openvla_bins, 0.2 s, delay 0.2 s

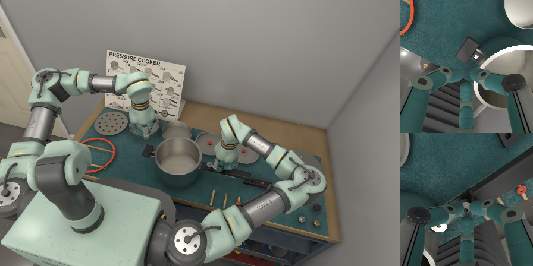R 93 136 998, -7 64 76, 17 76 -63, 11, tips 0 -12 145, 12 6 145, -12 8 145. L -216 0 962, -7 65 76, 66 -54 52, 13, tips 0 15 147, 12 -7 146, -12 -7 146. Base. Camera 976, 7 -64 -76

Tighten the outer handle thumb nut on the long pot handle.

128 128 128 121 181 190 0 128 127 128 129 128 129 127 128 129 128 128 128 128 128 128 23 128 128 128 128 128 128 128 128 128 128 128 128
